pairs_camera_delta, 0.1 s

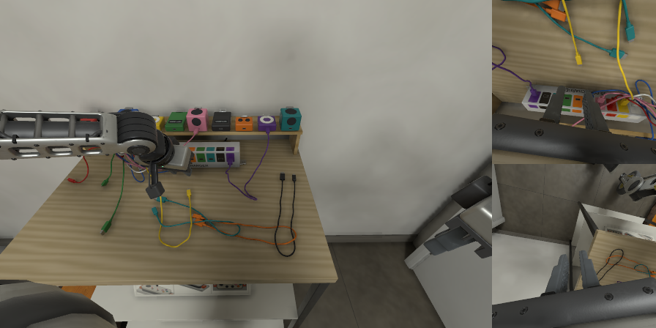R 300 120 331, -8 62 78, -90 30 -33, 19. L -171 17 570, 8 33 94, -99 -12 12, 29. Base. Head 25 42. Camera 505, 0 -74 -67

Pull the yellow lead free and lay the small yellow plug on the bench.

R: position x=+0 y=+0 z=+0 | L: position x=-1 y=+6 z=+16 rotation rx=+1.0 ry=-0.4 rz=-0.3 | base forward=+0 left=+0 turn_left=+0.0
